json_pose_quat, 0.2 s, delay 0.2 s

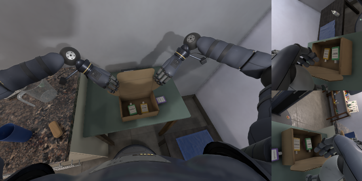R 490 -201 215, 22 30 -93, -81 59 0, 57, tips 15 11 125, 21 83 126, 4 83 125, -13 83 122, -28 86 109. L 464 100 213, 26 -26 -93, 69 72 -1, 57, tips 15 -10 124, 21 -82 125, 4 -83 125, -13 -84 122, -27 -85 109. Base. Head -6 56. Camera 120 -8 670, 56 -6 -83, -11 -99 0
{"right": {"position": [0.490, -0.201, 0.215], "rotation": [0.168, -0.445, 0.875, 0.085], "gripper": 0.057, "thumb": [0.015, 0.011, 0.125], "index": [0.021, 0.083, 0.126], "middle": [0.004, 0.083, 0.125], "ring": [-0.013, 0.083, 0.122], "little": [-0.028, 0.086, 0.109]}, "left": {"position": [0.464, 0.100, 0.213], "rotation": [0.174, 0.365, 0.912, -0.073], "gripper": 0.057, "thumb": [0.015, -0.010, 0.124], "index": [0.021, -0.082, 0.125], "middle": [0.004, -0.083, 0.125], "ring": [-0.013, -0.084, 0.122], "little": [-0.027, -0.085, 0.109]}, "base": [0.000, 0.000, 0.000], "head": [-0.106, 0.977]}

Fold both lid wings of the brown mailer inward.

{"right": {"position": [0.500, -0.187, 0.184], "rotation": [0.171, -0.437, 0.879, 0.082], "gripper": 0.058, "middle": [0.004, 0.084, 0.125]}, "left": {"position": [0.474, 0.088, 0.183], "rotation": [0.178, 0.353, 0.916, -0.070], "ring": [-0.013, -0.083, 0.122], "little": [-0.028, -0.085, 0.109]}, "head": [-0.109, 0.977]}
